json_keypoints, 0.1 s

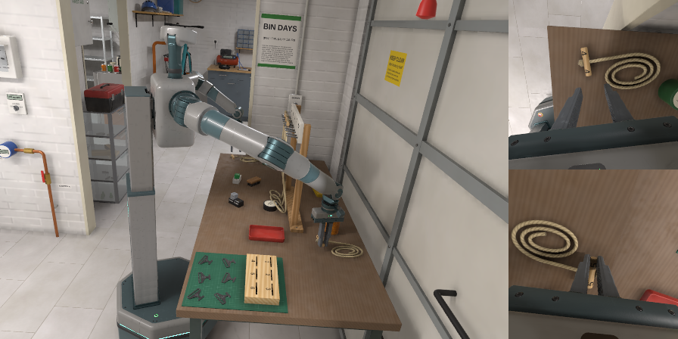R 599 -556 39, 1 0 -100, -99 16 -1, 15. L 534 516 79, 0 0 -100, 99 -15 1, 47. Base. Camera -177 -1628 899, 34 86 -39, 94 -34 8
{"right": {"points": [597.8, -555.6, 158.9, 615.8, -558.4, 39.0, 581.6, -552.9, 38.8]}, "left": {"points": [533.6, 516.5, 199.5, 567.1, 510.9, 79.7, 501.2, 521.1, 79.3]}, "base": [0.0, 0.0, 0.000]}

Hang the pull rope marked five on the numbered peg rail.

{"right": {"points": [602.0, -555.1, 230.0, 611.2, -556.5, 109.9, 591.5, -553.1, 110.0]}, "left": {"points": [532.9, 516.6, 199.8, 566.4, 511.0, 80.0, 500.6, 521.2, 79.6]}, "base": [0.1, 0.0, 0.000]}
